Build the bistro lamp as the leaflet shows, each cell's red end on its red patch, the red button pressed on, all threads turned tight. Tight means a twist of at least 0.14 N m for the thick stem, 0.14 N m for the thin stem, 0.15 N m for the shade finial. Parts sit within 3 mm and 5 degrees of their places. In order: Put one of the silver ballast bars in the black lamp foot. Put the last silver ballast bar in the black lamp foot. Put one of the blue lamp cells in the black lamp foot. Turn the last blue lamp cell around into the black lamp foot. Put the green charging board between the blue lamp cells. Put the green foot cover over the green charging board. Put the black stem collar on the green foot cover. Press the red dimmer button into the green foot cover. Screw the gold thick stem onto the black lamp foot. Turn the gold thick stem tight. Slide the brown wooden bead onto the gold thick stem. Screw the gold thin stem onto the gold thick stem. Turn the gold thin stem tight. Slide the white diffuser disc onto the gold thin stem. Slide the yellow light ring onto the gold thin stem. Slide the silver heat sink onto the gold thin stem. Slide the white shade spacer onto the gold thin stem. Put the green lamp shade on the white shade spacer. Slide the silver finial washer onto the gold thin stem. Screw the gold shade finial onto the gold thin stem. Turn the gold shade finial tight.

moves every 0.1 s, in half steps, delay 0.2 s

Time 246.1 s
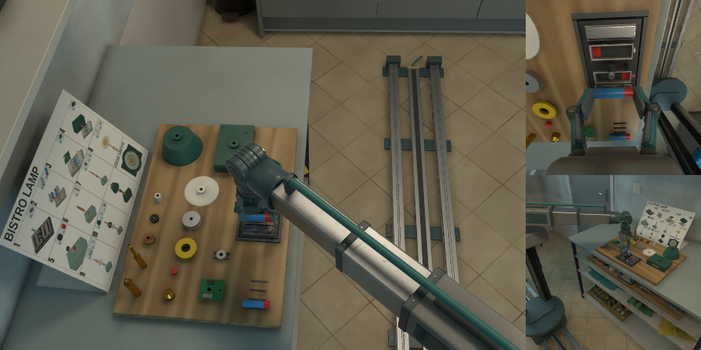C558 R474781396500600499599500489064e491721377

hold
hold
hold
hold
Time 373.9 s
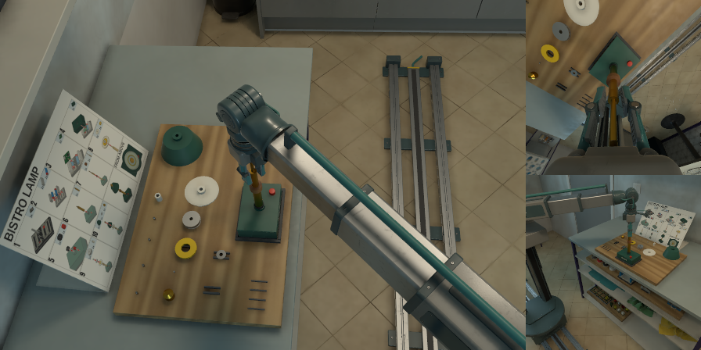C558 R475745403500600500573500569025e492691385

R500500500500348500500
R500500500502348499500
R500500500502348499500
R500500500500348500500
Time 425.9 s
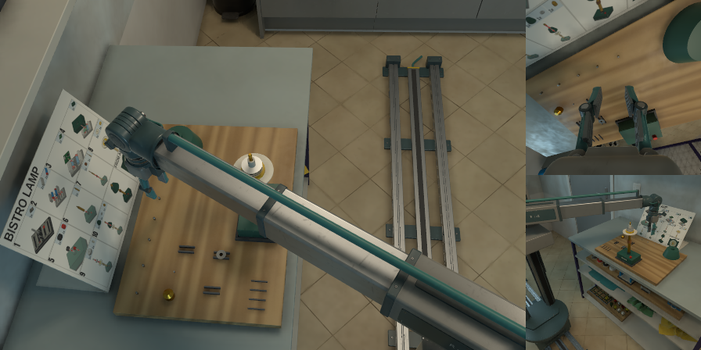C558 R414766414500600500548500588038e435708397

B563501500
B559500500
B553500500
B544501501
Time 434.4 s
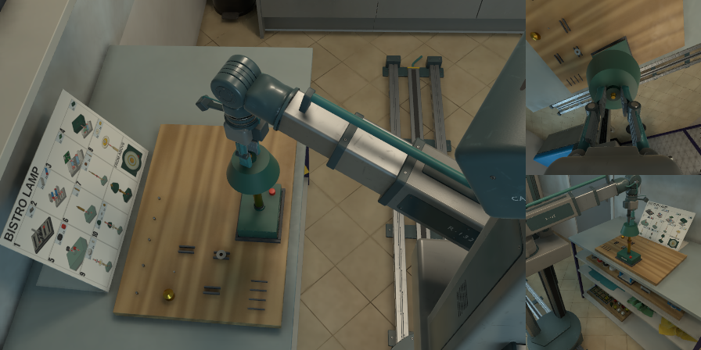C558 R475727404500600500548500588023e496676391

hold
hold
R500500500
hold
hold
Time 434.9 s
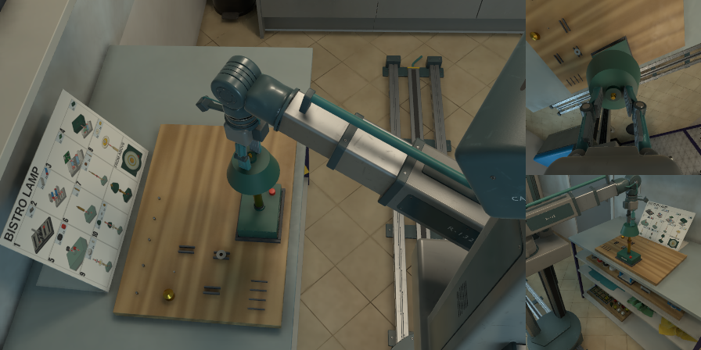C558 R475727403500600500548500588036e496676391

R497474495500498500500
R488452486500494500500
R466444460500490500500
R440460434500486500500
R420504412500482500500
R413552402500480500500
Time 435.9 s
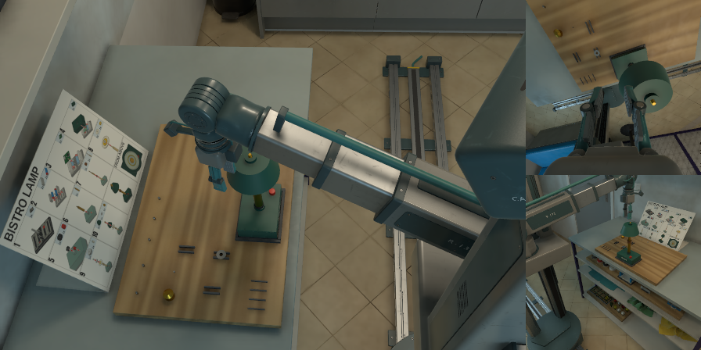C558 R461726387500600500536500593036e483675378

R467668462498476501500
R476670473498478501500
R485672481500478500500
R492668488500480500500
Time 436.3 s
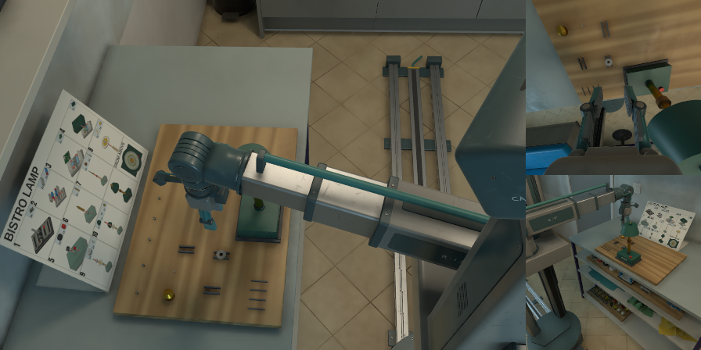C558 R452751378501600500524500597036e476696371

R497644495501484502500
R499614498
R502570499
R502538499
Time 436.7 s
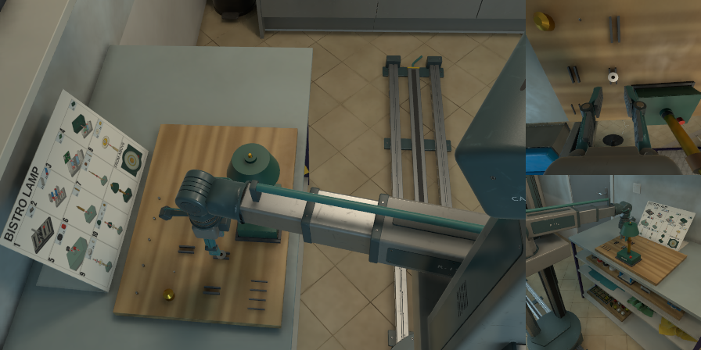C558 R450777376501600500513500599036e474718369

hold
hold
hold
hold
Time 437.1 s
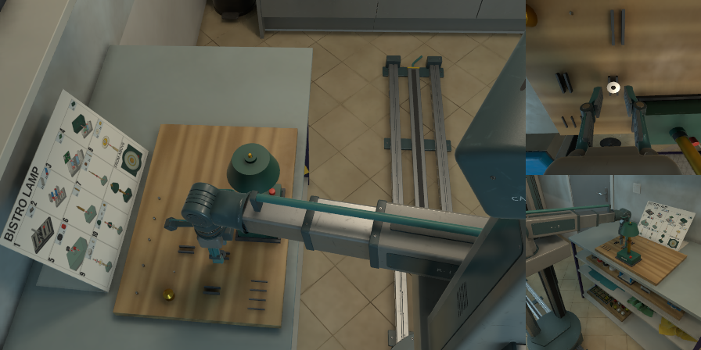C558 R450786376500600500511500599036e474726368

R500512500
R500524500
R500528500
R500522500
hold
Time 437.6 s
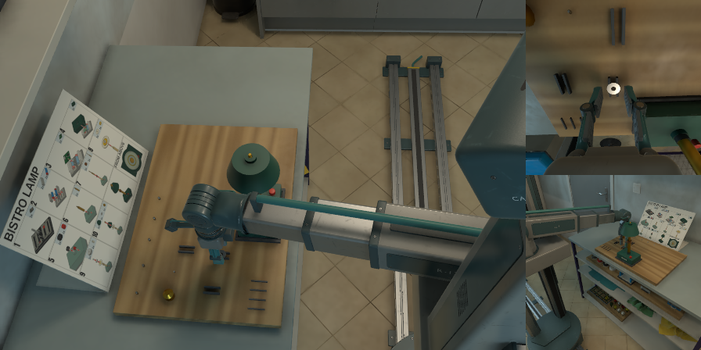C558 R451788376500600500511500599036e474727368

R500506500
hold
R500502500500500500477
hold
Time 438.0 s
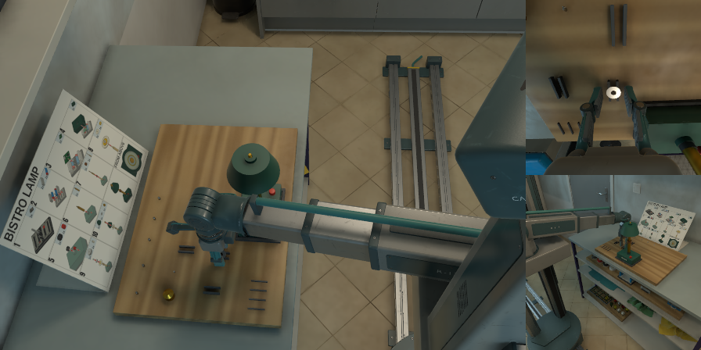C558 R451791376500600500511500599036e474730368

hold
hold
hold
hold
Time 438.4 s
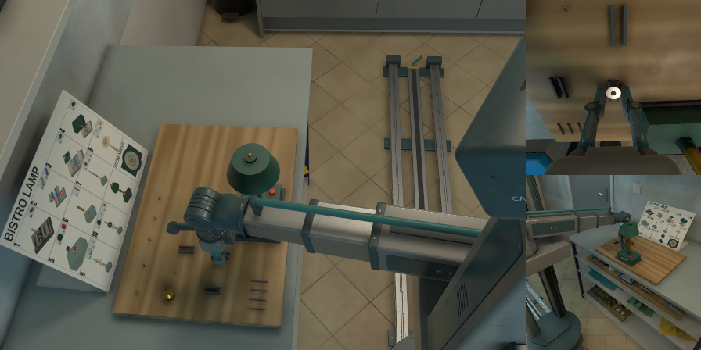C558 R451791376500600500511500599024e474730368

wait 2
R500492500
R500478500
R501442502
R502406503
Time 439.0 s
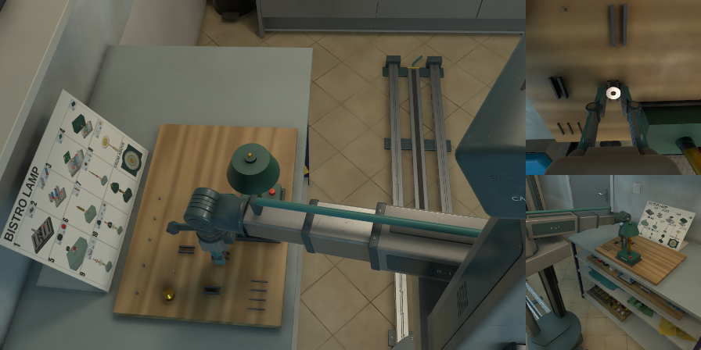C558 R451791376500600500511500599023e474730368

R505368507
R508348509
R512336514
R518332519
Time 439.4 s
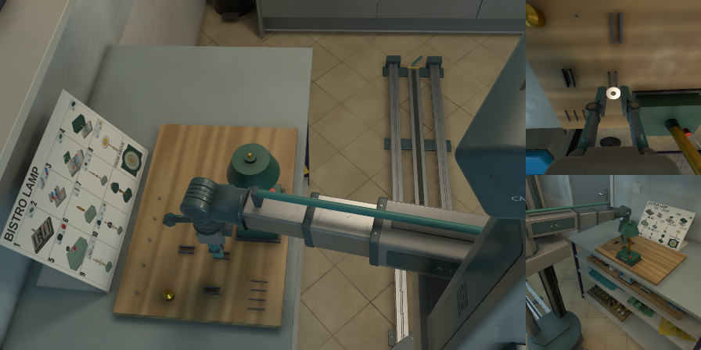C558 R451778376500600500511500599023e475719369

R524332527
R532336536499500498500
R542340547
R552348559
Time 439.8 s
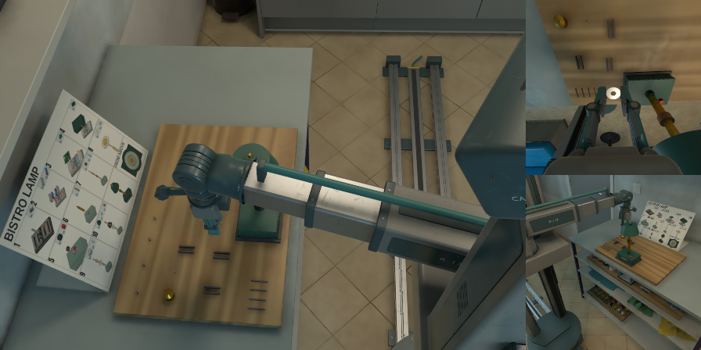C558 R453752379499600500511500599023e477697371

R566360571
R577380585
R583418593
R580458593
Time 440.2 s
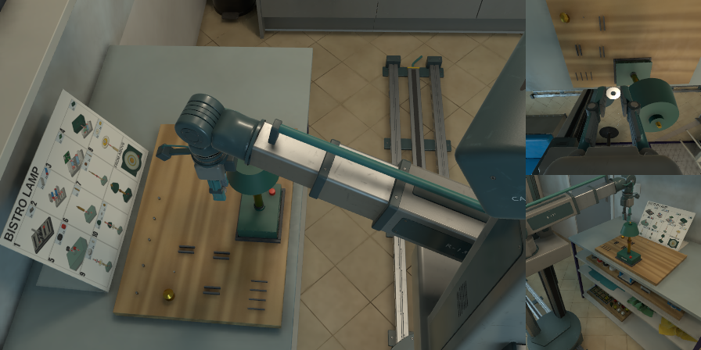C558 R461728387500600500511500599023e483676378

R562500569
R535528541
R517532518
hold
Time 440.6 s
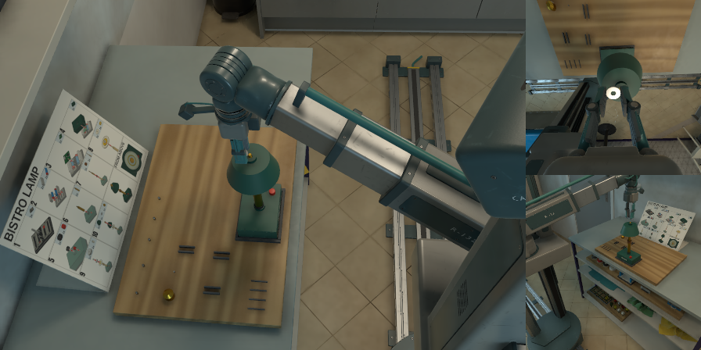C558 R473718401500600499511501599023e494668390

R502510503
hold
hold
hold
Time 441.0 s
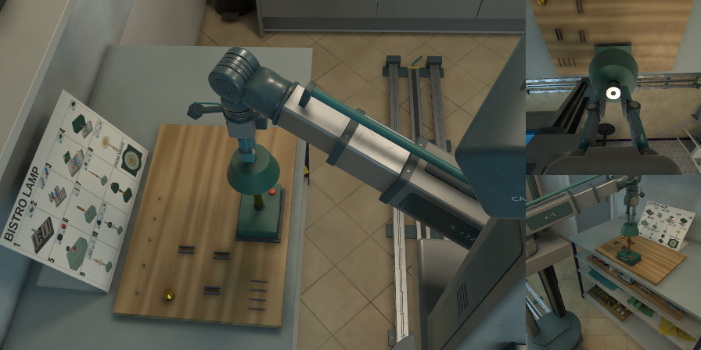C558 R475722403500600500511500599023e496672391

hold
R500502500
R502506499
R502510499
R500512500
R500512500
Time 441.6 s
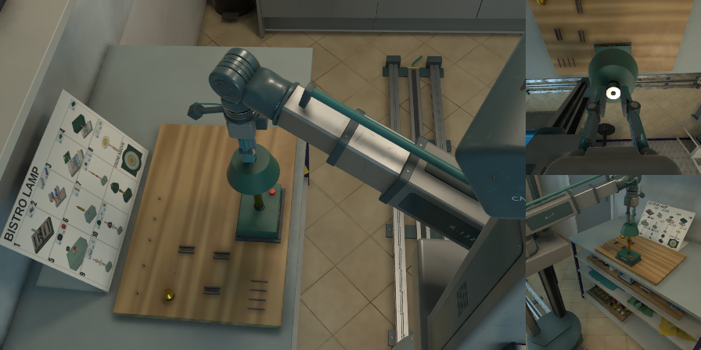C558 R475723403500600500511500599023e496672391

R500510500
R500508500
R500506500500500500512
hold
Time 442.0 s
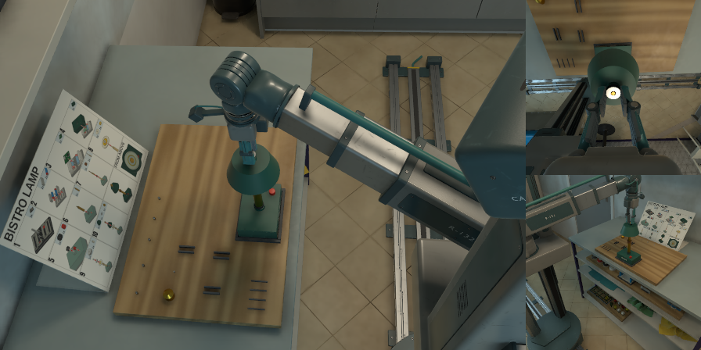C558 R475724403500600500511500599023e496674391

hold
hold
hold
hold
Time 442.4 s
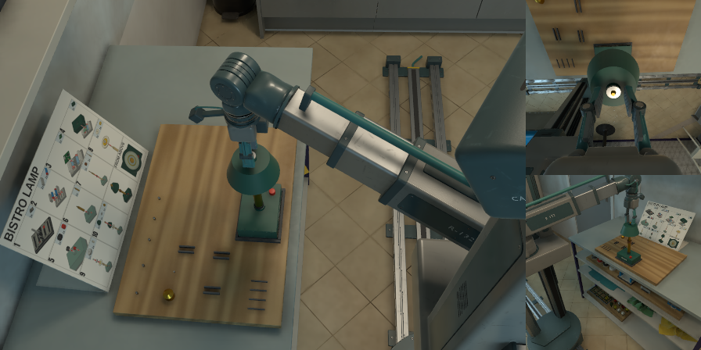C558 R475725403500600500511500599035e496674391

R500482500500496500500
R497466495500492500500
R479464480500488500500
R457478459500484500504
R428506433500478500500
R406532412500472500500
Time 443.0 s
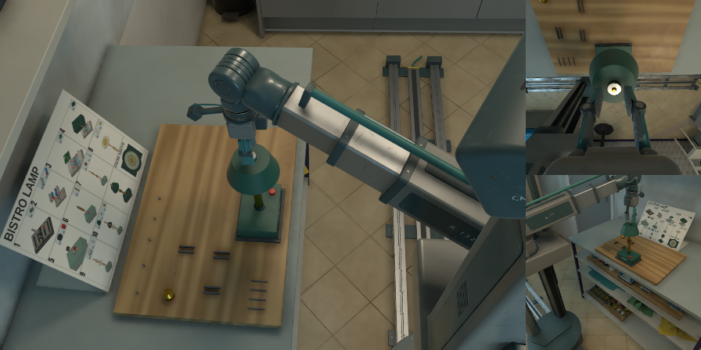C558 R474721403500600500508500600035e495671391

R395554400500468500500
R393566396500464500500
R393578396498464501500
R395584400498462501500
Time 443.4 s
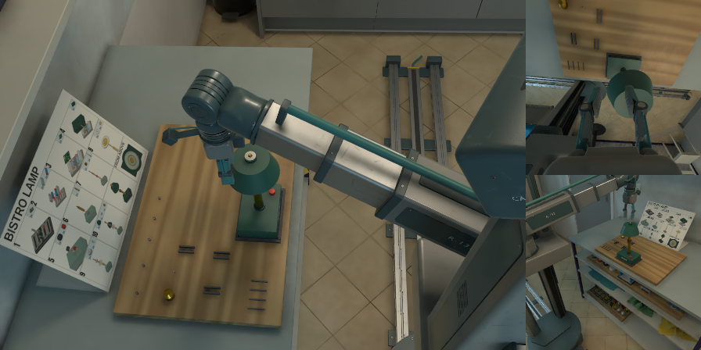C558 R462724391500600500494500600039e484673381

R396592401498462501500
R400598403498462501500
R404604408498462501500
R409610412501464502500
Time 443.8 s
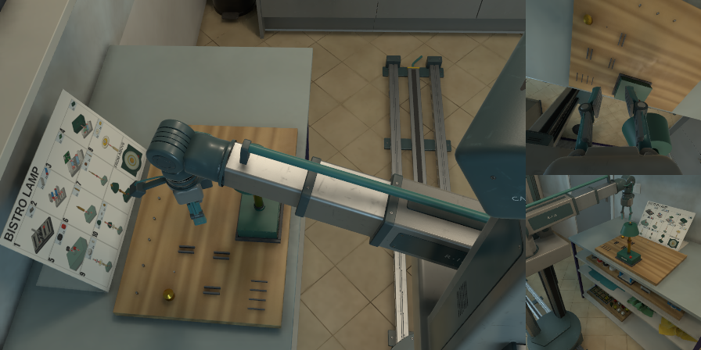C558 R445737375501600500474500597039e468684368

R416620419501464502500
R423628427500464500500
R437640439498466501500
R451644453498468501500
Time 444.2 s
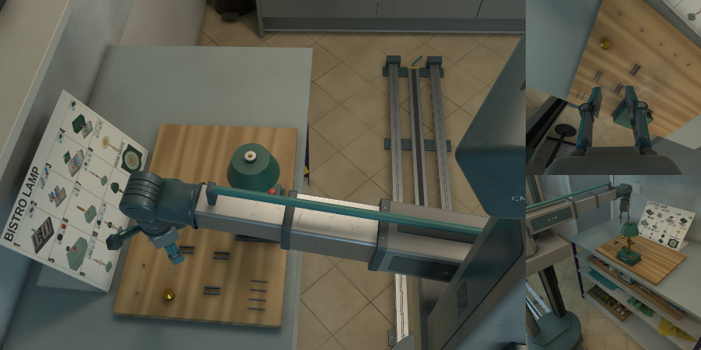C558 R430754361500600500455500589039e454699356

R470628470498476501500
R484602484
R494564495500492500500
R499534498
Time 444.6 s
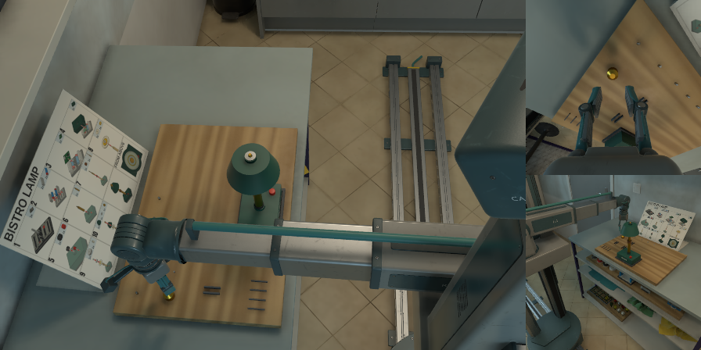C558 R421776352501600500440500580039e445718349

hold
hold
hold
hold
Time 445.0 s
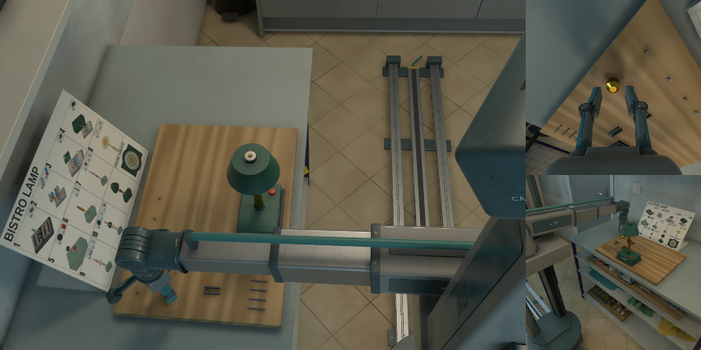C558 R420784352501600500437500578039e444725348

R499512498
R499524498
R501532497
R499534498
R500528500
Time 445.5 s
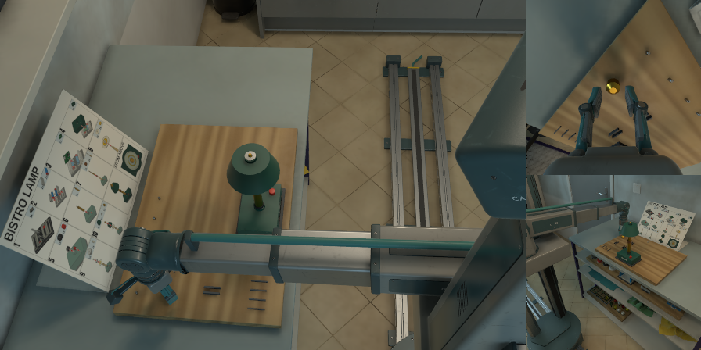C558 R420786352501600500437500578039e444726348

R500522500
hold
hold
hold
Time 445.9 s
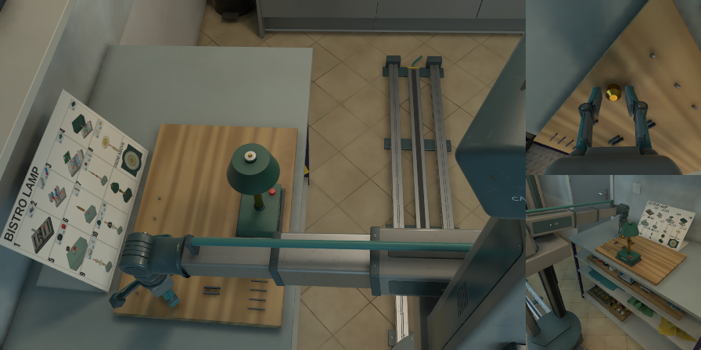C558 R420791352501600500437500578039e444730348

R500500500500500500476
hold
hold
hold
hold
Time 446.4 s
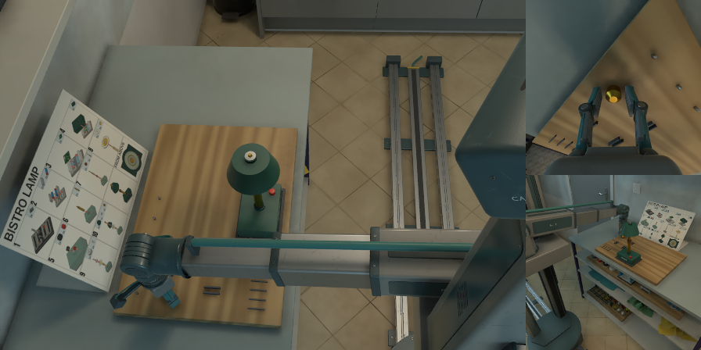C558 R420791352501600500437500578038e444731348

hold
hold
hold
hold
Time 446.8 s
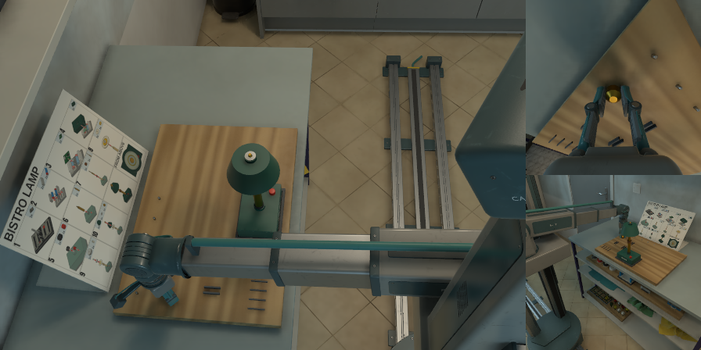C558 R420791352501600500437500578025e444731348

hold
R500492500
R500478500500498500500
R504444502498488501500
R508410509498474501500
R521380520500456500500
R534362532500442500500
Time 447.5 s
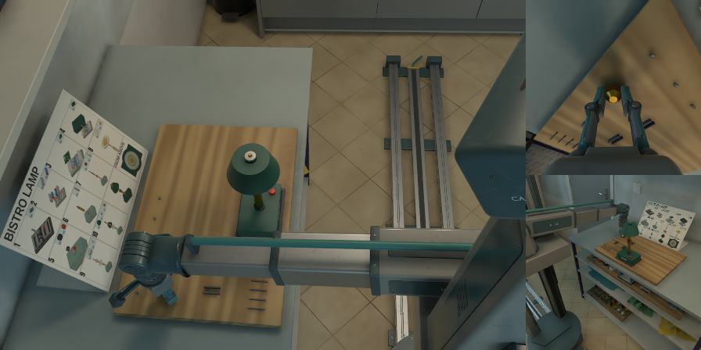C558 R420788352500600500436500577025e444728348

R549358547500432500500
R561360558500426500500
R570368566500422500500
R577374573500420500500
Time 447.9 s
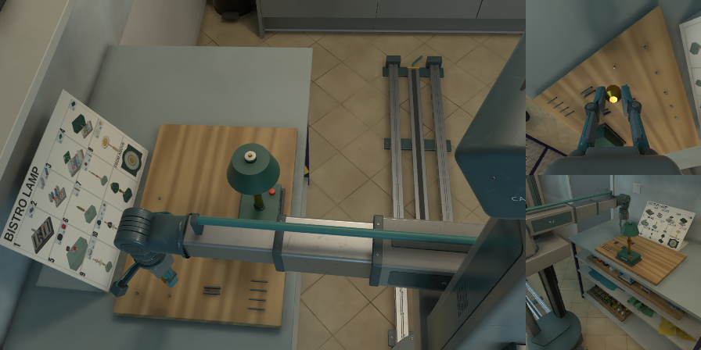C558 R424768356500600500418500557025e449711352

R583382579500418500500
R589388584502418499500
R593394587502418499500
R595400590502420499500
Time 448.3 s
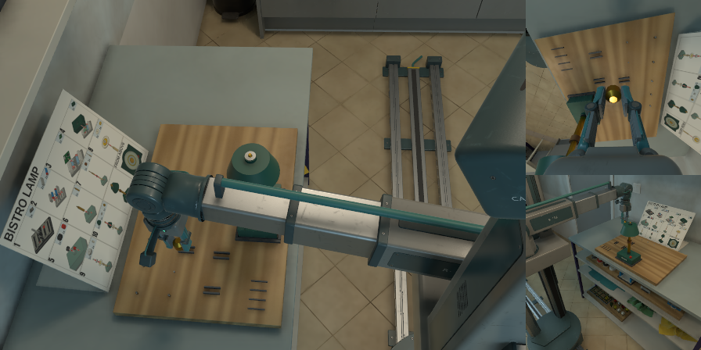C558 R436748367500600499401500517025e460693361

R599406595500420500500
R601412595500420500500
R604418599500422500500
R606426599502426499500
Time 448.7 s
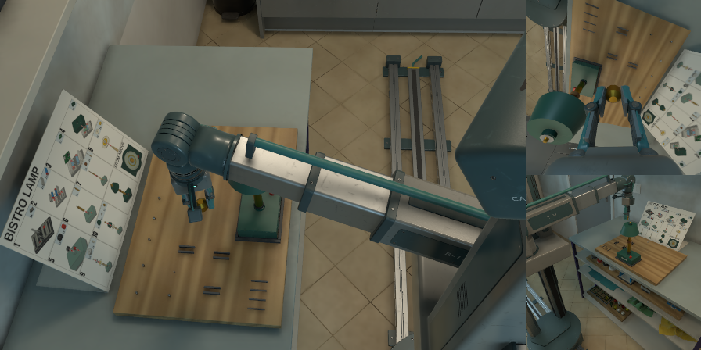C558 R451731381500600500404500473025e474679373

R598444593502436499500
R585466582502446499500
R559498554502464499500
R533520531
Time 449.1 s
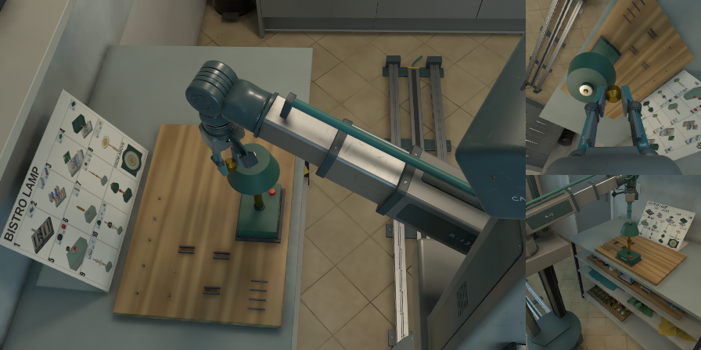C558 R467719396499600500422499437025e489669386

R513524513
R503518505
hold
hold
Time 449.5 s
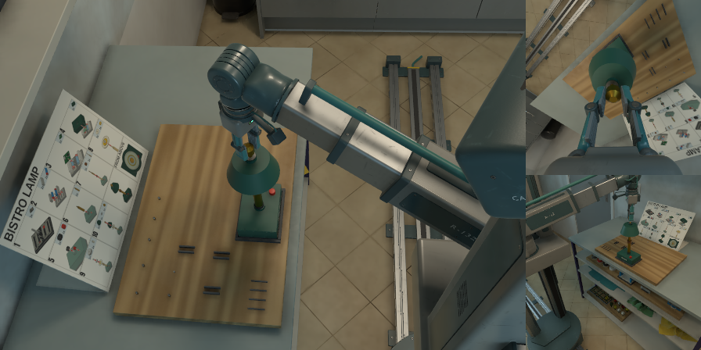C558 R475720403500600500433500426025e496670391

hold
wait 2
R500504500
R500508500
R500512500
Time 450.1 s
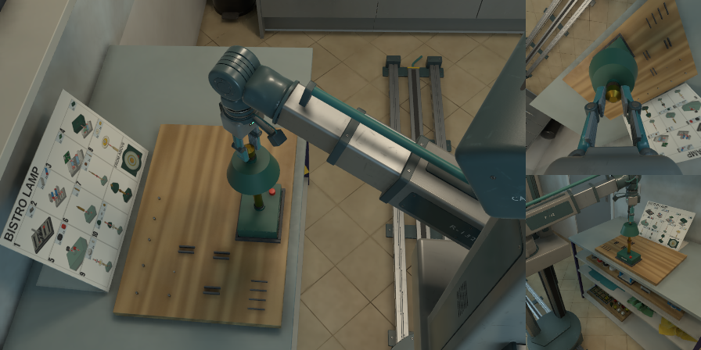C558 R475721403500600500433500426025e496671391

R500510500
hold
hold
R500504500500546500500
